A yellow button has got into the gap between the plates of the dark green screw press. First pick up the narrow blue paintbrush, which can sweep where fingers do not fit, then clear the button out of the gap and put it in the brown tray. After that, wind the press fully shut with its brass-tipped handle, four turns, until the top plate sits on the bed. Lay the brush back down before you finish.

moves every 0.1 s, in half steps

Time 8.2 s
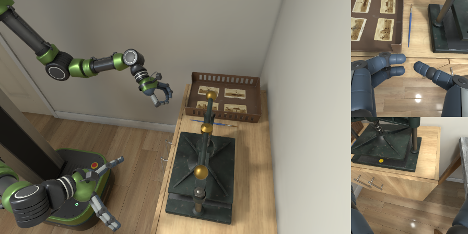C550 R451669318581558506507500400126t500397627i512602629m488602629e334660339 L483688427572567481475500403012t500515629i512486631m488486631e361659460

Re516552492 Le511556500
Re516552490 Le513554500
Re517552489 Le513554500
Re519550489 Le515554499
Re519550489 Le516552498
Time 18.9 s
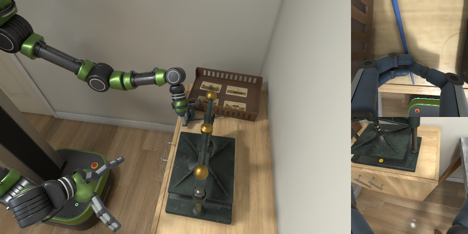C550 R451670318581558506507500400126t500397627i512602629m488602629e352697328 L506716421534594501475510404000t500505629i512498630m488493630e406669451

Lt500494496i500504497m500506497
Lt500498499i500501499m500502499
Lt500501500i500499500m500499500
Lt500502500i500498500m500498500
Lt500504500i500497500m500496500
Lt500505500i500496500m500494501
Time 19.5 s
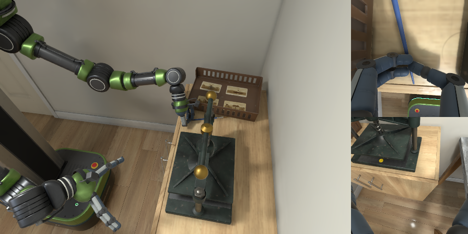C550 R451670318581558506507500400126t500397627i512602629m488602629e352697328 L506716421534594501475510404000t500507629i512496630m488492629e406670451

Lt500509500i500490500m500489501
Lt500509501m500489502
L498500501t500508501m500490502
Lt500507501m500493501
Lt500505501i500498501
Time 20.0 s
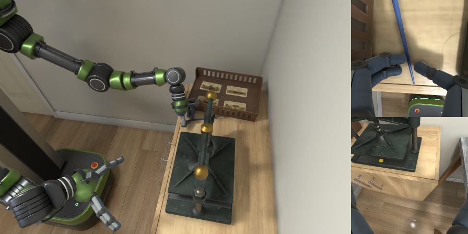C550 R451670318581558506507500400126t500397627i512602629m488602629e352697328 L506716421534594501475510404016t500516628i512486630m488480630e406669451

Lt500501501i500500501m500499500
L498500501t500495499i500503499m500505499
L498496501t500489494i500508495m500511496
L496494501500498500500t500484489i500512492m500515493
L494490500499492509500t500488492i500508495m500511495
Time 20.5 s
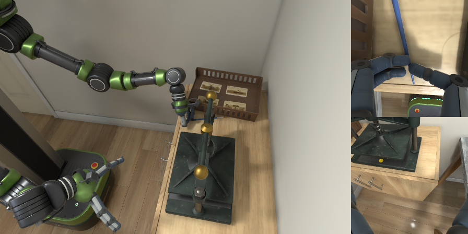C550 R451670318581558506507500400126t500397627i512602629m488602629e352697328 L506716421534594501475510404000t500505621i512494625m488490626e406670451

L490490502500484517500t500508506i500493504m500498503
L487494500500478528500
L487498500499474532500m500494505
L487500500499472537500
L485502501498472535500
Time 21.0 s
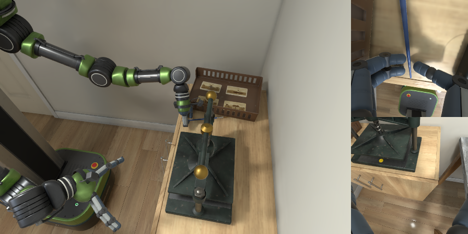C550 R451670318581558506507500400126t500397627i512602629m488602629e352697328 L504715421515599504488506401012t500515629i512486630m488486630e411661450

L488504502498478529500
L488508502499484520500
L490510502
L490510502
L492510503t500501501
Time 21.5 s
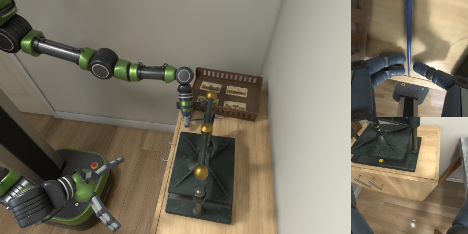C550 R451670318581558506507500400126t500397627i512602629m488602629e352697328 L502716421504600504496504400011t500514628i512486630m488486631e416650449

hold
Lt500502502
hold
Lt500503503
hold
L492508503t500499502i500504500m500504500
Lt500497502i500505500m500505500
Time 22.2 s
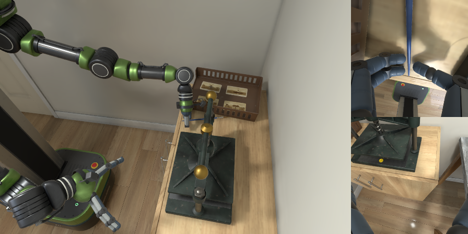C550 R451670318581558506507500400126t500397627i512602629m488602629e352697328 L502716421504600504496504400010t500514628i512486630m488486631e416649449

Lm500505500
L493508505t500497501i500505500m500505500
Lt500497501i500505500m500505500
Lt500497501i500505500m500505500
Lt500497502
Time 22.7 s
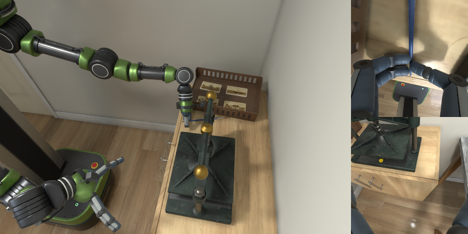C550 R451670318581558506507500400126t500397627i512602629m488602629e352697328 L502717421503600504497504400000t500508628i512493631m488494631e416650449

Lt500499499i500503498m500502498
hold
Lt500498499i500505497m500503498
Li500504498m500502500
hold
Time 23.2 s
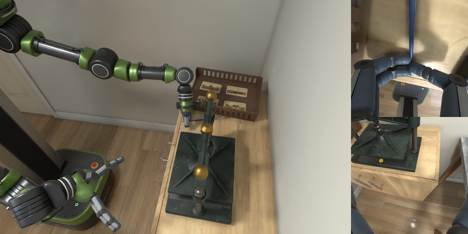C550 R451670318581558506507500400126t500397627i512602629m488602629e352697328 L502717421503600504497504400000t500508627i512494631m488496630e416650449

hold
L495502504
L495498504
L493492505
L492484503500500500500
L484472504
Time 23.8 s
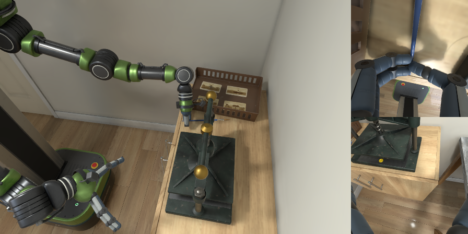C550 R451670318581558506507500400126t500397627i512602629m488602629e352697328 L502716421503600504497504400000t500508628i512495630m488495631e415651449

L475458503t500497499m500503498
L467456503i500503498
L467458502t500496498i500504498m500504497
L475470501
L484482502t500495497i500505497m500505497
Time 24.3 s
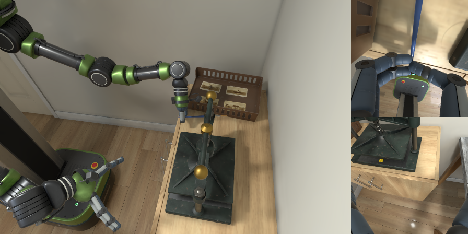C550 R451670318581558506507500400126t500397627i512602629m488602629e352697328 L497709421504600504497504400000t500507628i512495631m488495631e411661450

hold
hold
Lt500493496i500506497m500506496
hold
hold
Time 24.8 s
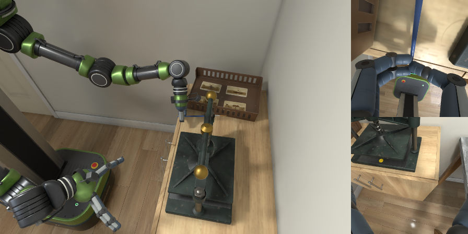C550 R451670318581558506507500400126t500397627i512602629m488602629e352697328 L497708421503600504497504400000t500507628i512495631m488495631e410662450

Lt500492495i500507496m500508495
L500498500
Lt500491494i500508495
hold
L497498499t500490493i500509494m500509494
hold
Lt500489492m500510493
hold
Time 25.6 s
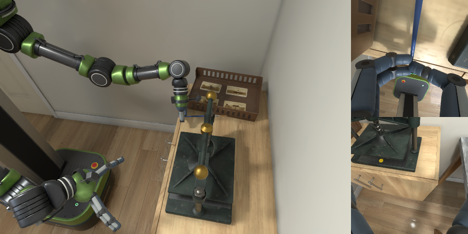C550 R451670318581558506507500400126t500397627i512602629m488602629e352697328 L497708421503600504497504400000t500507628i512495631m488495631e411661450

Lt500488492i500510494m500511493
L486496492
L468494476500498500500t500487491i500511493m500511492
L440492454500494500500
L413490432503492501500t500486490i500512493m500512492
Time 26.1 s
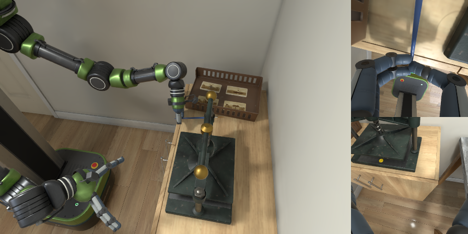C550 R451670318581558506507500400126t500397627i512602629m488602629e352697328 L492707417503600504498504400000t500507628i512495631m488495631e408666448

L395488417503490501500
L385486408503490501500t500485489i500513492m500513491
L384486404501490502500
L385486401501490502500
L393488394501496504500t500484487i500514491m500514490
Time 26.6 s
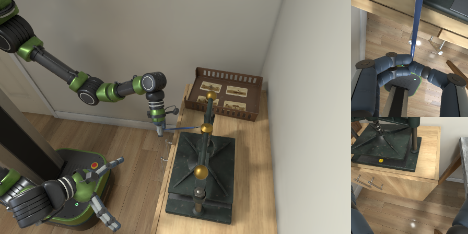C550 R451670318581558506507500400126t500397627i512602629m488602629e352697328 L471705399502600506505506400000t500507628i512495631m488495631e395681440

L405488386501510508500
L419490376500522511500
L430490368498530511500t500483486i500515490m500515489
L436492366495530510500
L437492363493524509500
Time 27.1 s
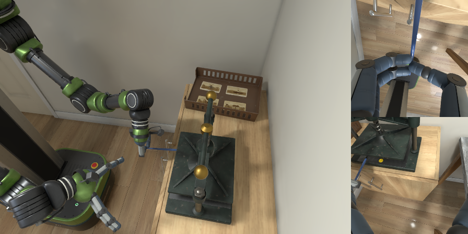C550 R451670318581558506507500400126t500397627i512602629m488602629e352697328 L458704377498600506492506400000t500507628i512495631m488495631e390681429

L445498378490518508500
L455508399491512510500
L471516432493508509500
L484520461496504508500
L492516484
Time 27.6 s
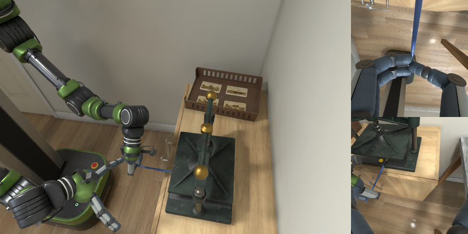C550 R451670318581558506507500400126t500397627i512602629m488602629e352697328 L450706358492600502483501401000t500507628i512495631m488495631e389676421

L496508495499500503500
hold
L499500503
hold
hold
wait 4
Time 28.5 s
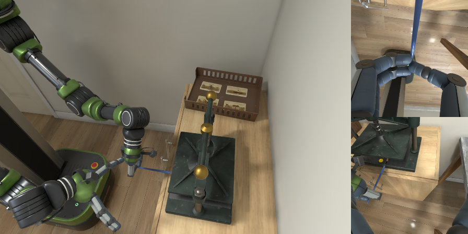C550 R451670318581558506507500400126t500397627i512602629m488602629e352697328 L450707358491600502483500401000t500507628i512495631m488495631e389676421

L501500519
L504500535501502502500
L508500552
L510498562
L511498571
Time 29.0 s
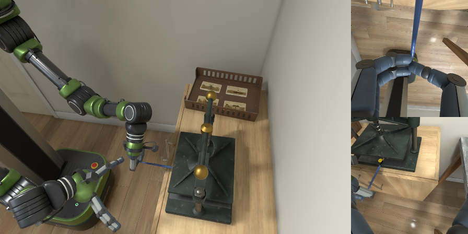C550 R451670318581558506507500400126t500397627i512602629m488602629e352697328 L451707365490600502482500402000t500507628i512495631m488495631e390678424

L510498575
L512498579
L512500581
L513500583500500500500t500483486m500516488
L512498581
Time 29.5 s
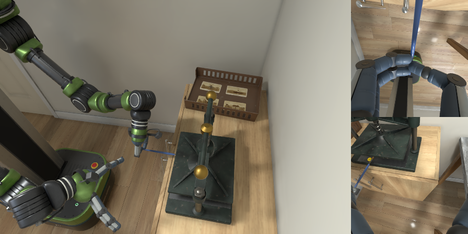C550 R451670318581558506507500400126t500397627i512602629m488602629e352697328 L454707380490600502482500402000t500507628i512495631m488495631e390682431

L512498581
L512498579
L510498569
L507500555
L504500541
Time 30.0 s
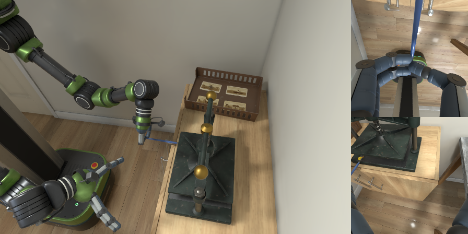C550 R451670318581558506507500400126t500397627i512602629m488602629e352697328 L456707393490600502482500402000t500507628i512495631m488495631e390685438

L503498533
L504498528
L504498528
L503498526
L503498525
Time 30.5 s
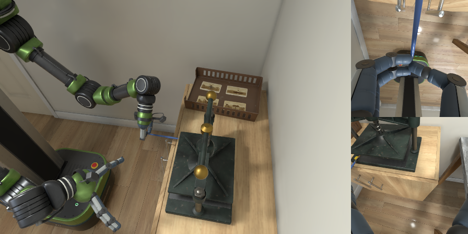C550 R451670318581558506507500400126t500397627i512602629m488602629e352697328 L457707398490600502482500402000t500507628i512495631m488495631e390685440

L500492517499500496500
L498486507498500494500
L496480499498500490500
L495478493498500490500
L496482495
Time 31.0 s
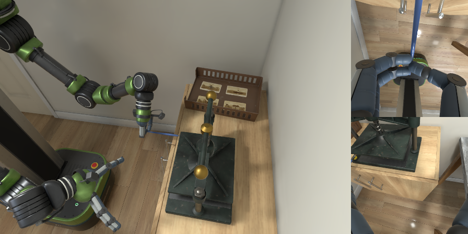C550 R451670318581558506507500400126t500397627i512602629m488602629e352697328 L457704399495600501482500402000t500507628i512495631m488495631e389686441

hold
hold
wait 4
L497498499
hold
hold
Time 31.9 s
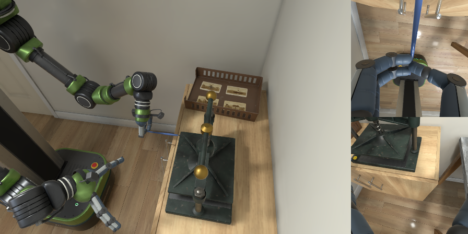C550 R451670318581558506507500400126t500397627i512602629m488602629e352697328 L457703398496600501482500402000t500507628i512495631m488495631e389686441

L519502512499498498500
L543504525499494496500
L573508543501492496500
L595510555500490494500
L608510563500488494500
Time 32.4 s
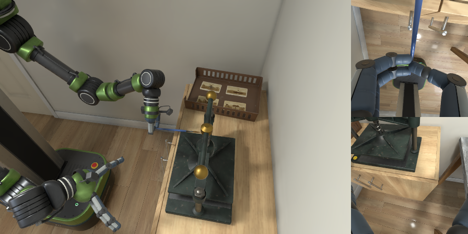C550 R451670318581558506507500400126t500397627i512602629m488602629e352697328 L468705404498600501486500401000t500507628i512495631m488495631e394683443

L614510567499488492500
L616510566499488492500
L615512564499488492500
L609516560499488492500
L602522552499490492500
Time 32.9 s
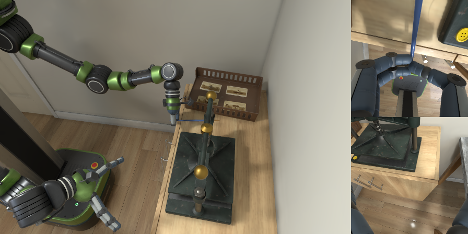C550 R451670318581558506507500400126t500397627i512602629m488602629e352697328 L490708416502600500494500400000t500507628i512495631m488495631e405670448

L585532535
L567538520
L543536508
L525530504
L511522502
